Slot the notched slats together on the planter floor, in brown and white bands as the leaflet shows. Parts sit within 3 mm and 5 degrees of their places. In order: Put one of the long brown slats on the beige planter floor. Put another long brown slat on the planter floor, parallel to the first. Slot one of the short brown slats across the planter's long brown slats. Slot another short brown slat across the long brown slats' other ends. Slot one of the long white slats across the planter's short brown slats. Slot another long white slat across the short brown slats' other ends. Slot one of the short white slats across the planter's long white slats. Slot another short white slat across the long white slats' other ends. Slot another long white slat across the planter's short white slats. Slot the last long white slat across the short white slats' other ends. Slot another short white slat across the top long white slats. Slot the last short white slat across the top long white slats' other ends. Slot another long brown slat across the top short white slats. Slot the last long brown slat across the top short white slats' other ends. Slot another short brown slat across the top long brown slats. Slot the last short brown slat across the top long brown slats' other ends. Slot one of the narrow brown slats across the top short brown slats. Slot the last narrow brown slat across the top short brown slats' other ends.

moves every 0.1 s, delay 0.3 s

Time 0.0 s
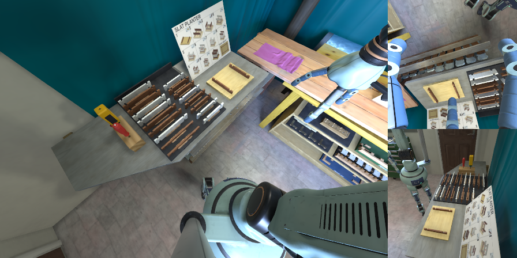C566 R599586313500600500400500503142t500418647i571541647m429541647e554502241 E503566

hold
B501500503
B503499511
B506498522
B509496533
B512495543
B514495552
B516495559
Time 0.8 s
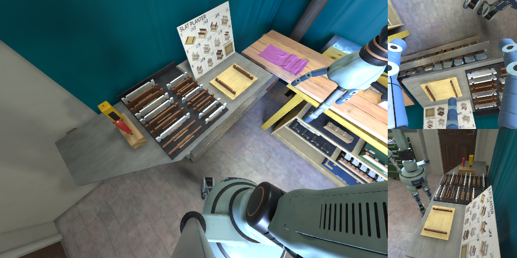C566 R599586313500600500400500503142t500418647i571541647m429541647e554502241 E503566

B518494566
B520493573
B520493575
B520493576
B521493577
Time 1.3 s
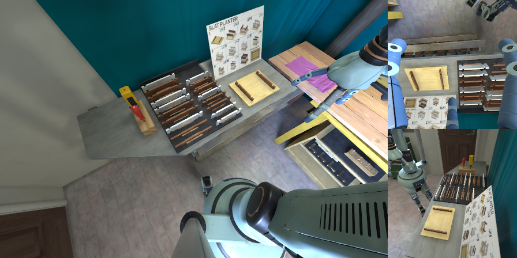C566 R599586313500600500400500503142t500418647i571541647m429541647e554502241 E503566

B521493576
B520494574
B519494569
B518494564
B515495555
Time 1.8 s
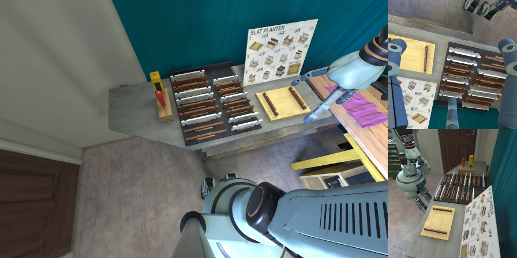C566 R599586313500600499400500503142t500418647i571541647m429541647e554502241 E503566

B512495547
B510496538
B508497529
B505498518
hold
